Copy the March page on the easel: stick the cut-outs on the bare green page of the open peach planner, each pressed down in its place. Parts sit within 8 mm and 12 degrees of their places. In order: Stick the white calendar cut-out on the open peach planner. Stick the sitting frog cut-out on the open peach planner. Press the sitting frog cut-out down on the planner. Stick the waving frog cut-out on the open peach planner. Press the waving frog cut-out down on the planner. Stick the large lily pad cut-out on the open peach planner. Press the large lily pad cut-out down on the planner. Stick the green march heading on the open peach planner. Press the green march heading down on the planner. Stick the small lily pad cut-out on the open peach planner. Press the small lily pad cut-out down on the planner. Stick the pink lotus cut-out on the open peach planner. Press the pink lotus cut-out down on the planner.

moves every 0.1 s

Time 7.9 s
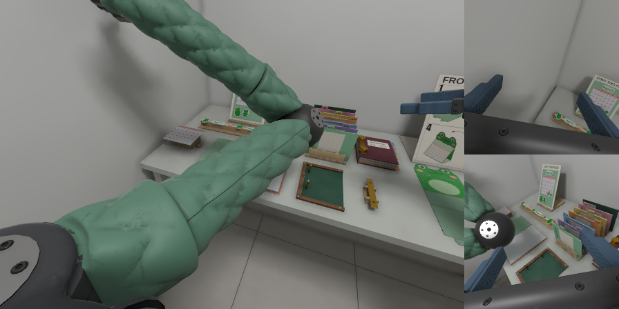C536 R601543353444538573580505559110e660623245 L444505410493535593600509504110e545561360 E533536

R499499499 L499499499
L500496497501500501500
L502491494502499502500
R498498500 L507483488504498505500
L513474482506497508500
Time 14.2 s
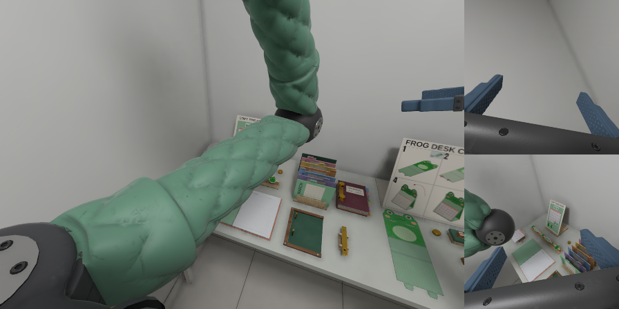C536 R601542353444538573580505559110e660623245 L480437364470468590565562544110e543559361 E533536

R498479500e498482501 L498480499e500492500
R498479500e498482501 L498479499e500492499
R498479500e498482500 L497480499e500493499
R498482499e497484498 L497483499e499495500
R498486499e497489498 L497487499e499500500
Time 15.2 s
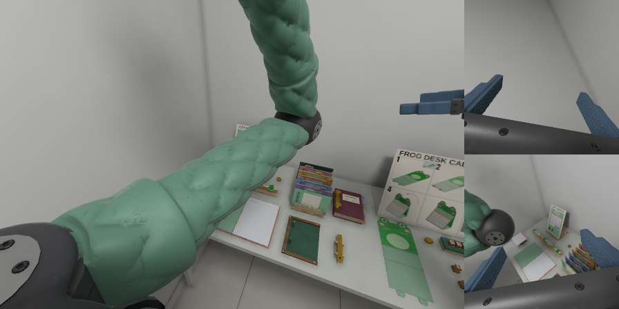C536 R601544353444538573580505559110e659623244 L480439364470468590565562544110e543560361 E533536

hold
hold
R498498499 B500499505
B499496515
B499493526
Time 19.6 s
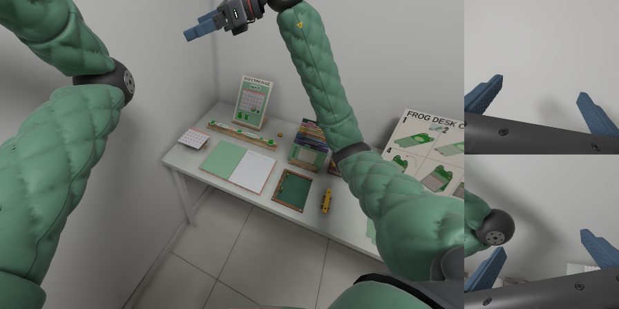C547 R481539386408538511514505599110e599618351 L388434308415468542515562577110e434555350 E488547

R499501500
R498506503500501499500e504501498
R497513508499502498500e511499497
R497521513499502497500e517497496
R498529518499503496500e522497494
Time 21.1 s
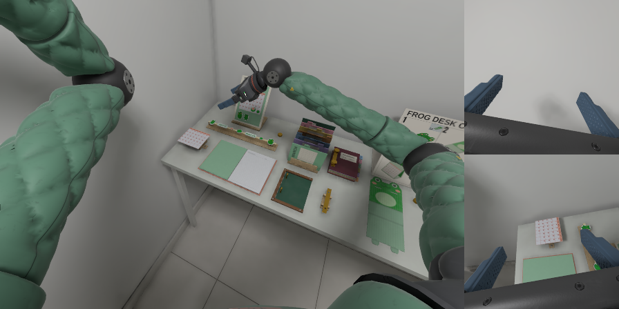C547 R501611420427561530540503592110e641606335 L387434308415468542515562577110e433555350 E488547

R537552514500506493500e522490487
R533543510500504495500e517491490
R528534507500503496500e512494492
R519521503500502497500e506497495
R509511500500502498500e501500499
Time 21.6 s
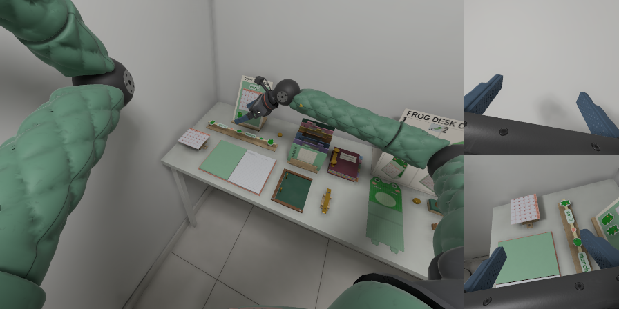C547 R515631425434566534546500589110e651601328 L387434308415468542515562577110e433555350 E488547

R502503499500501499500
hold
R499497499
hold
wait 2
R498497498
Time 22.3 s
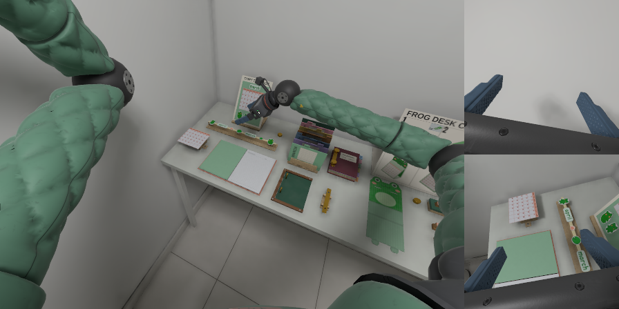C547 R515631425434567534546500589110e651601328 L387434308415468542515562577110e433555350 E488547

R498496497
hold
R499498498
hold
hold
R496500499503498499460
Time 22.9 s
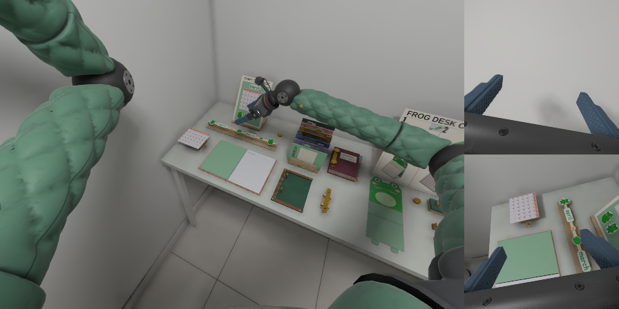C547 R515630425434567535546500589110e651601328 L387434308415468542515562577110e433555350 E488547

R493503499507496499460
R489507499513494498460
R485511499518492496464
R480514499523489495500
R477515499526487495500
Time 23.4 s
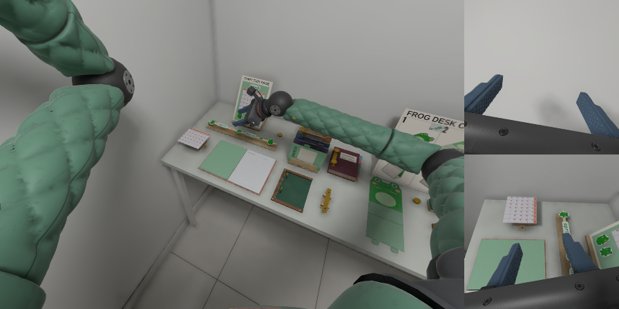C547 R509635425433561542534475591060e649605328 L387434308415468542515562577110e433555350 E488547

R476517499528486495500
R476517498528486495500
R476516498528486495500
R476517498528486495500e486511505
R476517498528486495500e485508508
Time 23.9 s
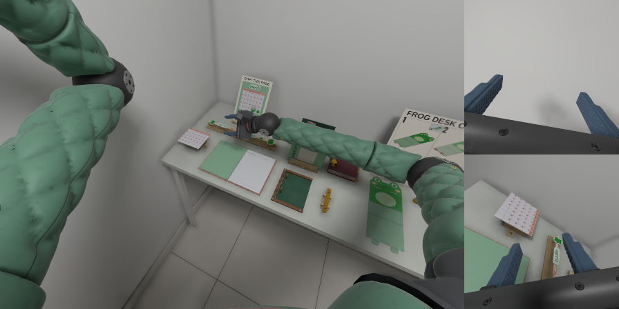C547 R496646425424542551505427568060e644613328 L387434308415468542515562577110e433555350 E488547

R476516497527487494500e484506510
R476517497528487494500
R475516497527487495500
R477518497525487495500
R477519497522488496500
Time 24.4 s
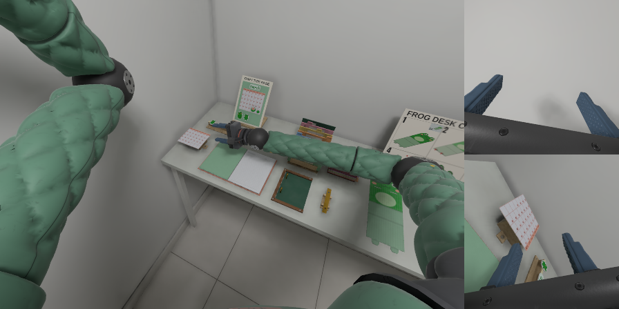C547 R485655424417527549487405529060e636617332 L387434308415468542515562577110e433555350 E488547

R478521500517491497500
R479523502511495498500
R480522504506497499500
R482519506
R483513507
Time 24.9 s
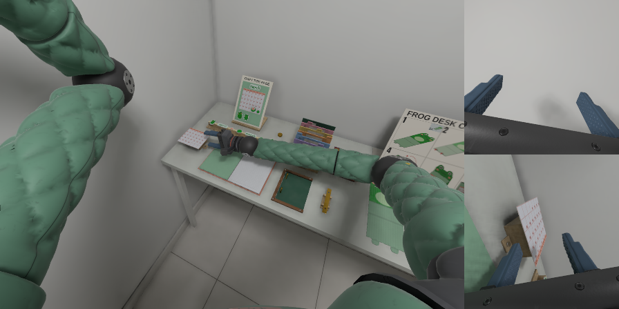C547 R474667427413520545482402510060e626621337 L387434308415468542515562577110e434555350 E488547

R484507506
R486503506
R487500505
R491499503
R493498501
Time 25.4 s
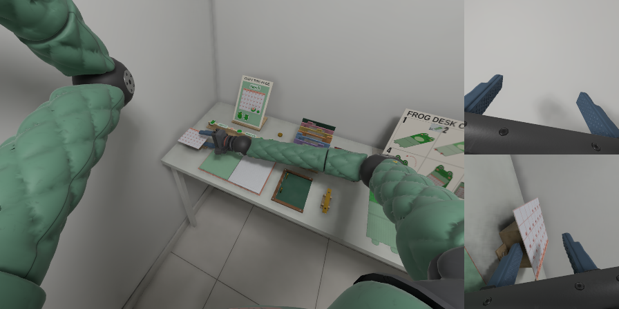C547 R468669430413521545482402510060e619622340 L388434308415468542515562577110e434555350 E488547

hold
hold
hold
hold
R499499499501500499492
hold
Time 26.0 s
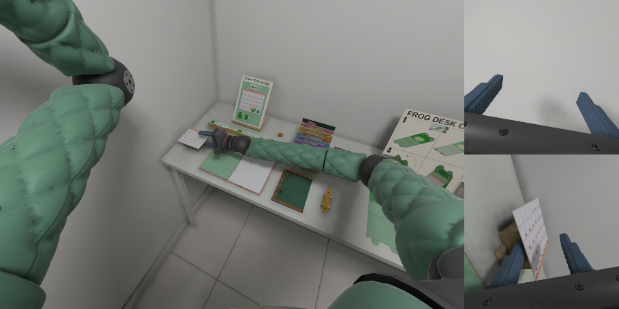C547 R467669431413521545481402509052e618622340 L388434308415468542515562577110e434555350 E488547

R499499498500500500492
hold
R499498498500500500492
R499498499
R499498499500500500492
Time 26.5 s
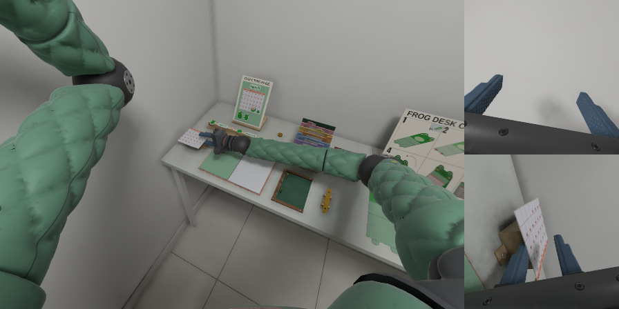C547 R467669431413521545481402510030e618622340 L388434308415468542515562577110e434555350 E488547

hold
R499499498500500500492
hold
R499499498500500500492
hold
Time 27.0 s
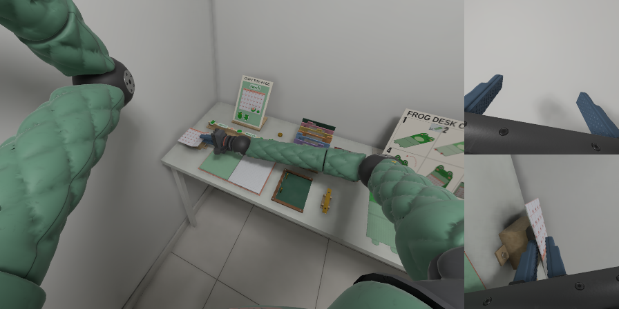C547 R467669430413521545482402510013e618623340 L388434308415468542515562577110e434555350 E488547

R500498499500500500494
hold
R499498499500500500497
hold
R499498498
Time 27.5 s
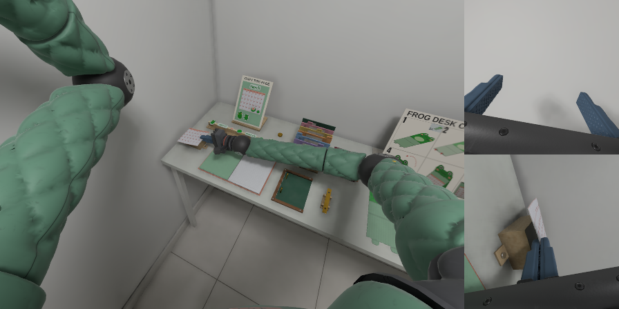C547 R467669431413521545482402510000e618622340 L388434308415468542515562577110e434555350 E488547

R500496498
R499493498
R499488498
R499484498
R502481497
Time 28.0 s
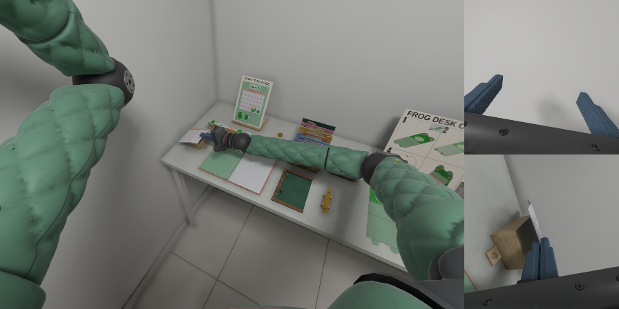C547 R467664430413521545482402510001e619621341 L388434308415468542515562577110e434555350 E488547

R507482494500500499500
R515485490499500498500
R521489486499500497500
R528493482498500496500
R532497479498500496500e527486491
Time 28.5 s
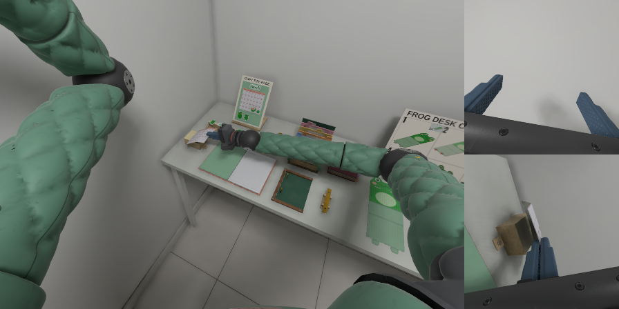C547 R478659424414526545477403512001e629615338 L388434308415468542515562577110e434555350 E488547

R535498479498501495500e529485488
R534500477497500495500e528483489
R534500478498500496500e527479491
R533504478498500497500
R529506481
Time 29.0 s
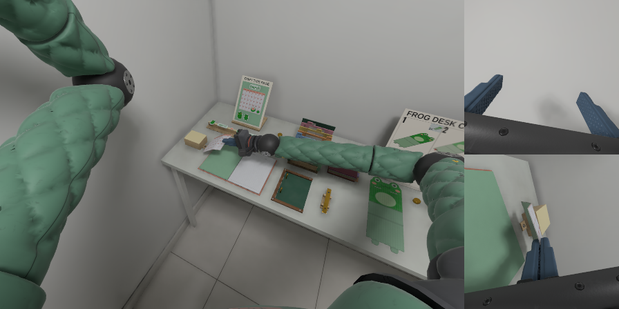C547 R495660415417533544471406516001e646609329 L387434308415468542515562577110e433555350 E488547

R524507484
R516506488
R510504492
R504502495
R501500497500500499500
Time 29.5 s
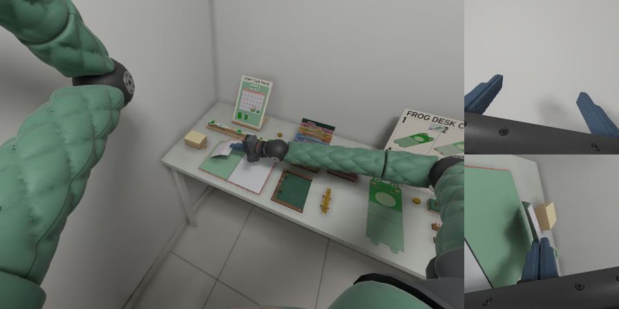C547 R503663410417534544470406516001e652607324 L387434308415468542515562577110e433555351 E488547

hold
hold
R499502498499500499500
R500506498499500497500
R500510498498500495500
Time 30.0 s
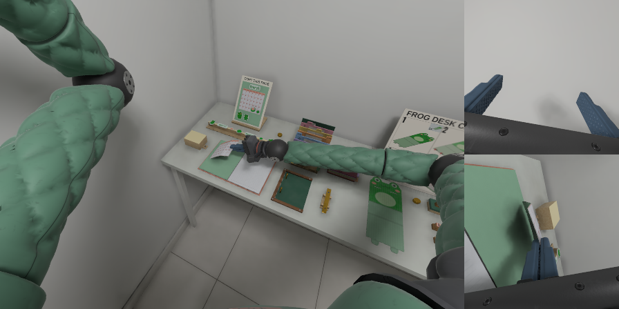C547 R503665410418536544468407517001e652606325 L387434308415468542515562577110e433555351 E488547

R500514497497500494500
R501514497496500493500
R502514496496500492500
R503511497496500493500
R503511496497500493500
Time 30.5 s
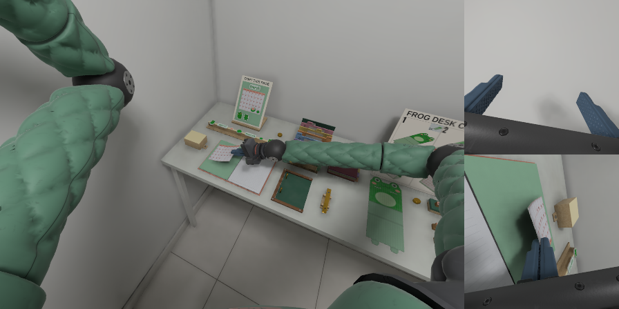C547 R505673409423550540456413524001e651601329 L387434308415468542515562577110e433555350 E488547

R502509497497500494500
R501509496497500494500e492488514
R500506498498500496500e492490513
R500505497499500497500e492493511
Re494496508
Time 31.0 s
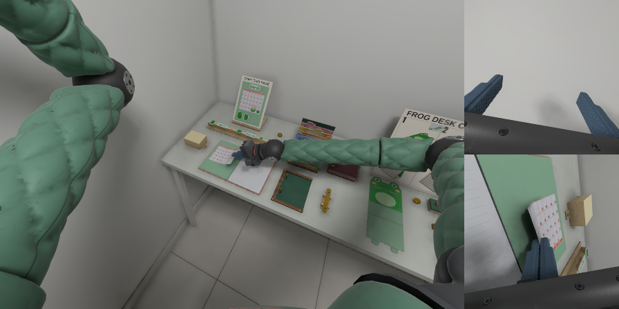C547 R506677409427557539450418527001e649597332 L387434308415468542515562577110e433555350 E488547

hold
hold
hold
R499498498500500500513
hold
